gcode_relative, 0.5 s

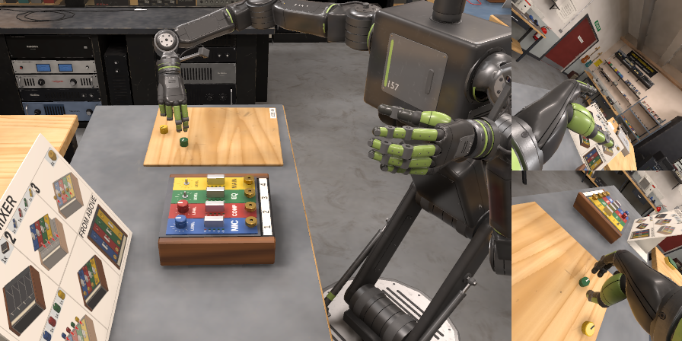R 451 -478 75, -1 2 -100, 36 93 1, 36, tips 15 22 125, 24 72 125, 6 73 126, -10 40 66, -21 39 60. L 470 253 419, 63 -77 9, -76 -64 -13, 96, tips 15 12 123, 21 -106 124, 4 -106 125, -13 -107 122, -28 -104 102. Base. Camera 1007 710 782, -47 -69 -55, -83 56 2

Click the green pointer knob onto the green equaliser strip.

T1 G91 G1 X0.2 Y0.0 Z-2.4
T2 G91 G1 X-0.2 Y0.4 Z0.0
